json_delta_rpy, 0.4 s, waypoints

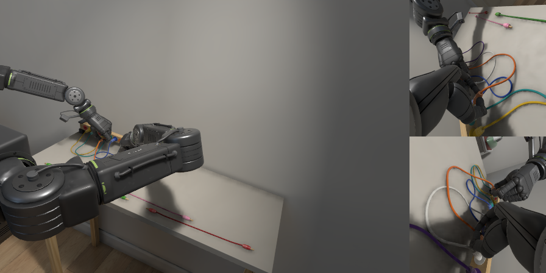R 600 -35 30, 48 3 -87, 0 100 4, 0, tips 15 33 91, 16 42 91, 6 37 60, -8 33 54, -18 33 49. L 574 81 50, 23 1 -97, -2 100 0, 2, tips 14 -27 91, 15 -47 92, 6 -37 55, -8 -35 49, -18 -34 44. Base. Camera -144 -527 647, 84 23 -50, 35 -92 16

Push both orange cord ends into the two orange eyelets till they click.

{"right": {"position": {"x": 10.1, "y": -0.1, "z": 0.1}, "thumb": {"thumb_x": 2.3, "thumb_y": 15.9, "thumb_z": -10.5}, "index": {"index_x": 3.0, "index_y": -15.1, "index_z": -11.1}, "middle": {"middle_x": 0.0, "middle_y": 0.0, "middle_z": -3.2}, "ring": {"ring_x": 0.0, "ring_y": 0.0, "ring_z": -2.7}, "little": {"little_x": 0.3, "little_y": 0.0, "little_z": -3.0}}, "left": {"position": {"x": -0.4, "y": -0.1, "z": 0.2}, "grip": 0.00, "thumb": {"thumb_x": 0.1, "thumb_y": -3.9, "thumb_z": -1.7}, "index": {"index_x": 0.7, "index_y": 4.3, "index_z": -2.1}, "middle": {"middle_x": 0.0, "middle_y": 0.0, "middle_z": 0.2}, "ring": {"ring_x": -0.1, "ring_y": 0.0, "ring_z": 0.1}, "little": {"little_x": 0.2, "little_y": 0.0, "little_z": 0.0}}, "base": {"forward": -0.1, "left": 0.0, "turn_left": 0.0}}
